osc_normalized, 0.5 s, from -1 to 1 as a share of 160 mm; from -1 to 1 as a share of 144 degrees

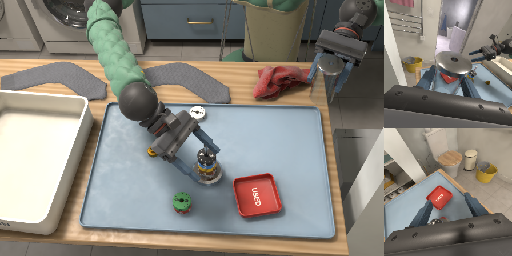R 985 156 178, 11 81 -58, 99 -13 0, 77. L 714 349 260, 96 -9 -26, -9 -100 0, 57. Camera 1428 387 1023, -50 -29 -82, -42 90 -6

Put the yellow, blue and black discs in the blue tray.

[-0.364, -0.346, -0.306, 0.001, -0.002, -0.013, -0.40, -0.001, 0.003, 0.000, 0.000, 0.000, 0.000, 0.14]
